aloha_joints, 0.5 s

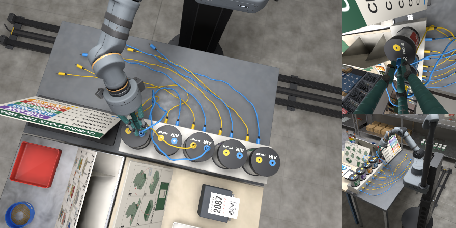R joints 67 -53 47 77 23 48 -174, 670 -172 231, 41 29 -87, -73 -47 -50, 17. Torso joints 841. Base. Camera 769 -69 1058, -20 -1 -98, -19 98 3
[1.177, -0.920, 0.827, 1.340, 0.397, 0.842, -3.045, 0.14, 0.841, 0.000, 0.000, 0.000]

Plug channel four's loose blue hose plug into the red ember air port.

[1.121, -0.883, 0.846, 1.320, 0.307, 0.857, -2.975, 0.00, 0.840, 0.000, 0.000, 0.000]
